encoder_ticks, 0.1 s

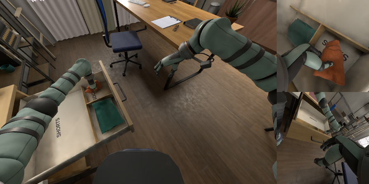R joints 76 62 -42 106 127 -86 -1, 511 -121 912, 0 0 -100, 11 99 0, 38, tips 13 14 104, 18 64 105, 3 64 105. L joints 62 40 -34 54 93 -110 -109, 631 333 663, 49 18 -85, 80 30 52, 3, tips 25 -21 104, 18 -40 105, 4 -34 104. Torso joints 139. Base. Head 0 42. Camera 215 0 1231, 53 0 -84, 0 -100 0
2915,2755,1565,3257,3493,1070,2036,38,13,14,104,18,64,105,3,64,105,2757,2501,1667,2660,3111,791,807,3,25,-21,104,18,-40,105,4,-34,104,139,0,0,2048,2047,2525

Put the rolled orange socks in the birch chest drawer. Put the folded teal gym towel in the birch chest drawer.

2915,2755,1565,3257,3493,1070,2036,38,13,14,104,18,64,105,3,64,105,2740,2502,1664,2683,3101,804,810,0,18,-53,91,14,-19,93,5,-27,98,139,0,0,2048,2047,2525
